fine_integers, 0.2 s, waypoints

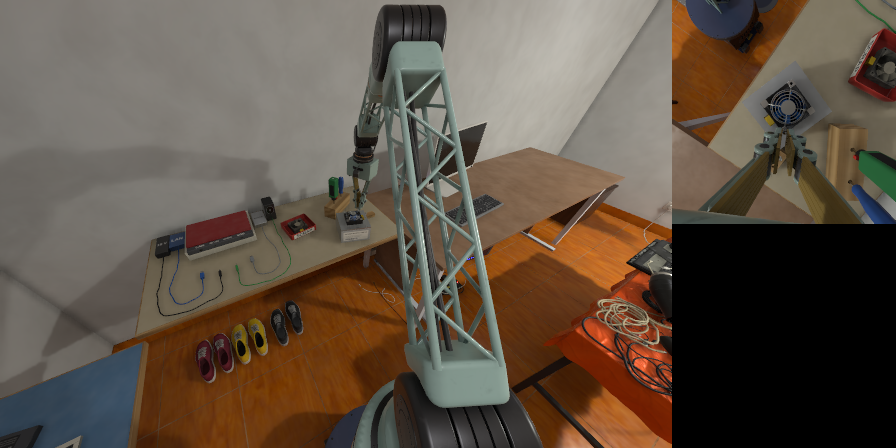R 835 -362 150, 0 0 -100, 88 47 0, 8. Camera 56 171 796, 68 -35 -64, -46 -89 0
83530,-36185,14984,-16179,-26911,-44,768

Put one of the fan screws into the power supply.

83533,-36186,14487,-16188,-26920,-46,10
